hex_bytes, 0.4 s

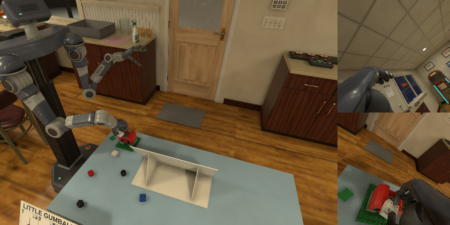R -279 832 851, -1 100 0, 55 1 83, 8, tips 18 31 107, 18 62 109, 6 45 63, -10 43 56, -22 41 51. L -170 507 1265, 92 37 -7, -37 93 3, 96, tips 15 12 123, 21 -106 124, 4 -106 125, -13 -107 122, -28 -104 102. Base. Camera 955, 2 61 79, 100 -3 0

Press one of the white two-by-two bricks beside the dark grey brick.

7C1AE984580A7FC4E9FFF8008008008008008008008008008008008008008008007FB801803800800800000800800800800800800800800800800800800800800800800800800
